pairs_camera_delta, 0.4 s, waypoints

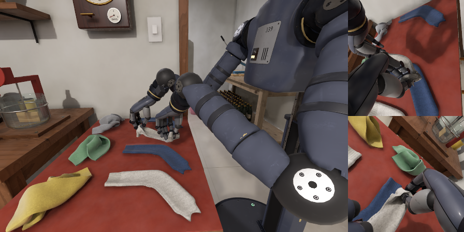R -131 50 645, 2 93 36, -100 3 -4, 0, tips 15 49 120, 16 61 126, 3 57 124, -12 53 121, -28 55 110. L -4 71 584, 3 94 35, 60 26 -75, 0, tips 18 -44 122, 24 -59 126, 4 -54 124, -12 -51 122, -27 -53 109. Base. Camera 1161, -3 -94 -35

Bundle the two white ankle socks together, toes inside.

R: position x=+15 y=+82 z=-125 rotation rx=-0.3 ry=-1.8 rz=-1.0 thumb thumb_x=+5 thumb_y=+25 thumb_z=-15 index index_x=+4 index_y=-24 index_z=-10 middle middle_x=+1 middle_y=-8 middle_z=-4 ring ring_x=+0 ring_y=+0 ring_z=+0 little little_x=+0 little_y=+0 little_z=+0 | L: position x=+13 y=+80 z=-121 rotation rx=+0.0 ry=-1.8 rz=-0.8 thumb thumb_x=+2 thumb_y=-32 thumb_z=-19 index index_x=-4 index_y=+23 index_z=-11 middle middle_x=+0 middle_y=+8 middle_z=-4 ring ring_x=+0 ring_y=+0 ring_z=+0 little little_x=+0 little_y=+0 little_z=+0
